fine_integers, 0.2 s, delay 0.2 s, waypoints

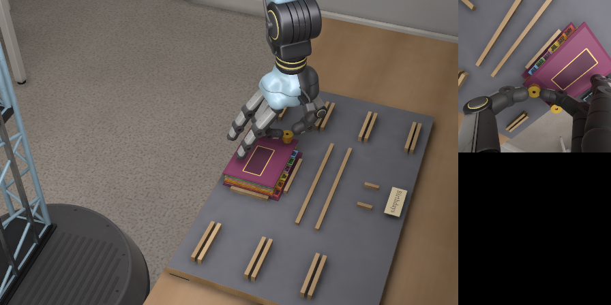R 674 87 78, 0 1 -100, -84 -55 -1, 18, tips 0 -22 158, 30 111 168, 0 19 161, -30 111 168. Camera 867 -978 1002, -21 71 -67, 96 28 -1
67414,8737,7758,-27496,14880,45,1788,0,-2241,15765,3034,11064,16793,0,1877,16086,-3034,11071,16768

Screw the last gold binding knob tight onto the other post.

67392,8858,7792,-22041,22224,17,1964,0,-2333,15760,3034,11043,16809,0,1991,16083,-3034,11062,16776
